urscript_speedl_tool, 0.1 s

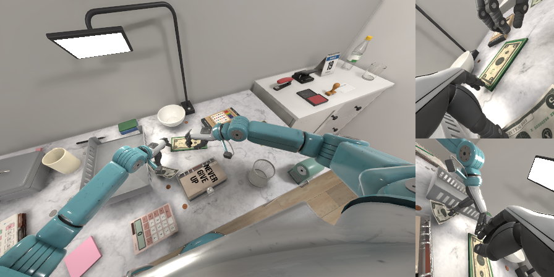R -63 497 349, -37 93 10, -90 -38 23, 10, tips 15 35 124, 21 59 126, 4 60 126. L -202 568 343, 3 99 13, -23 13 -96, 96, tips 15 12 123, 22 -105 125, 4 -106 125. Base. Head -20 52. Camera 588, 0 79 62, 100 0 0

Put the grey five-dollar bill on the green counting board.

speedl(in_tool([0.000, 0.000, 0.000, 0.00, 0.00, 0.00]), a=5) # right
rq_move(227) # right
set_thumb([0.000, 0.000, 0.000]) # right
set_index([0.000, 0.000, 0.000]) # right
set_middle([0.000, 0.000, 0.000]) # right
speedl(in_tool([-0.020, -0.063, 0.010, -0.04, 0.02, 0.11]), a=5) # left
rq_move(0) # left
set_thumb([0.000, 0.000, 0.000]) # left
set_index([0.000, 0.000, 0.000]) # left
set_middle([0.000, 0.000, 0.000]) # left
set_base([0.000, 0.000, 0.00])
set_head([0.00, 0.00])
